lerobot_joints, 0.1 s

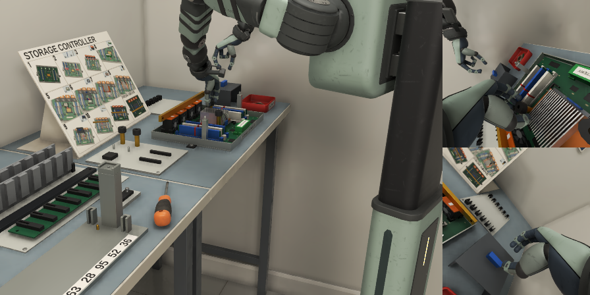R joints 118 14 1 68 -13 -16 -27, 673 -251 133, 1 0 -100, 94 35 1, 28, tips 12 19 104, 20 60 105, 5 59 105, -8 34 56. L joints 107 1 33 76 -4 -15 -65, 556 -55 68, 3 -4 -100, -34 94 -5, 30, tips 13 -18 104, 18 -61 105, 3 -61 105, -10 -61 102. Torso joints 794. Base. Camera -434 1052 481, 61 -71 -36, -75 -66 2
{"right_j1.pos": 117.7, "right_j2.pos": 13.8, "right_j3.pos": 0.8, "right_j4.pos": 68.0, "right_j5.pos": -13.4, "right_j6.pos": -16.4, "right_j7.pos": -26.6, "right_grip.pos": 34, "right_thumb_x.pos": 12.5, "right_thumb_y.pos": 19.2, "right_thumb_z.pos": 104.2, "right_index_x.pos": 19.8, "right_index_y.pos": 59.6, "right_index_z.pos": 105.2, "right_middle_x.pos": 5.1, "right_middle_y.pos": 59.3, "right_middle_z.pos": 105.1, "right_ring_x.pos": -8.2, "right_ring_y.pos": 33.5, "right_ring_z.pos": 56.0, "left_j1.pos": 107.0, "left_j2.pos": 0.9, "left_j3.pos": 33.0, "left_j4.pos": 75.9, "left_j5.pos": -3.7, "left_j6.pos": -14.7, "left_j7.pos": -64.8, "left_grip.pos": 38, "left_thumb_x.pos": 12.6, "left_thumb_y.pos": -17.8, "left_thumb_z.pos": 104.4, "left_index_x.pos": 17.5, "left_index_y.pos": -61.0, "left_index_z.pos": 105.4, "left_middle_x.pos": 3.2, "left_middle_y.pos": -60.8, "left_middle_z.pos": 105.2, "left_ring_x.pos": -10.3, "left_ring_y.pos": -61.0, "left_ring_z.pos": 102.2, "t1.pos": 794.2, "forward.pos": 0.0, "left.pos": 0.0, "turn_left.pos": 0.0}

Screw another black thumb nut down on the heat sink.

{"right_j1.pos": 117.7, "right_j2.pos": 13.8, "right_j3.pos": 0.8, "right_j4.pos": 67.9, "right_j5.pos": -13.4, "right_j6.pos": -16.5, "right_j7.pos": -26.6, "right_grip.pos": 35, "right_thumb_x.pos": 12.5, "right_thumb_y.pos": 19.1, "right_thumb_z.pos": 104.2, "right_index_x.pos": 19.8, "right_index_y.pos": 60.3, "right_index_z.pos": 105.1, "right_middle_x.pos": 5.1, "right_middle_y.pos": 59.4, "right_middle_z.pos": 105.0, "right_ring_x.pos": -8.2, "right_ring_y.pos": 33.5, "right_ring_z.pos": 56.3, "left_j1.pos": 106.5, "left_j2.pos": 0.7, "left_j3.pos": 33.0, "left_j4.pos": 74.5, "left_j5.pos": -3.5, "left_j6.pos": -16.3, "left_j7.pos": -64.4, "left_grip.pos": 38, "left_thumb_x.pos": 12.4, "left_thumb_y.pos": -17.8, "left_thumb_z.pos": 104.4, "left_index_x.pos": 18.0, "left_index_y.pos": -61.8, "left_index_z.pos": 105.4, "left_middle_x.pos": 3.2, "left_middle_y.pos": -61.0, "left_middle_z.pos": 105.2, "left_ring_x.pos": -10.3, "left_ring_y.pos": -61.0, "left_ring_z.pos": 102.2, "t1.pos": 794.2, "forward.pos": 0.1, "left.pos": 0.0, "turn_left.pos": 0.0}
